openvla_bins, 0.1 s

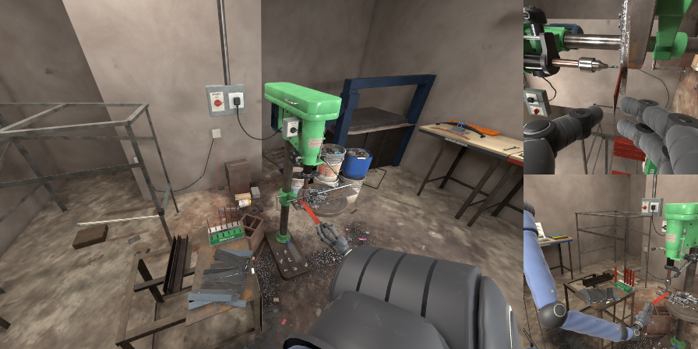R 358 312 1178, -55 -58 60, -9 76 65, 18, tips 0 -21 176, 15 20 178, -15 20 178. Base. Head -45 32. Camera 1084, 0 -85 -53

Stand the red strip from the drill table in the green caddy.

125 124 134 128 128 128 20 128 129 127 128 127 128 128 127 128 128 128 128 128 128
